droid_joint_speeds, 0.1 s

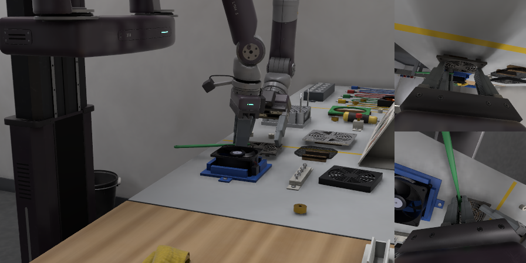R joints -38 51 37 74 20 21 -13, 349 71 856, -11 7 -99, -52 84 12, 11. L joints 18 81 -4 105 -106 -45 -3, 384 135 854, -1 -71 -70, 100 -2 0, 71. Torso joints 832. Base. Camera 722 -1064 1163, -38 89 -23, 92 39 0

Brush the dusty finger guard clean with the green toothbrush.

[0.03, 0.37, -0.36, -0.41, -0.28, 0.38, 0.27, 1.00, 0.00, 0.00, 0.00, -0.01, -0.01, 0.00, 0.01, 0.24, 0.000, 0.000, 0.000, 0.00]
